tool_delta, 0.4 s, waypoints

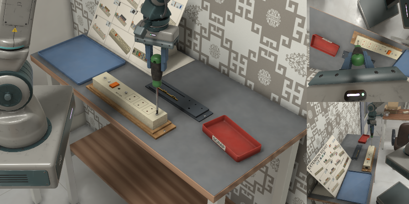R 0 723 1133, 0 100 -1, -92 0 40, 31. Base. Camera 951, -1 60 80, 100 1 0

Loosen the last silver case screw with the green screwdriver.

R499499505500500429491 B500500500
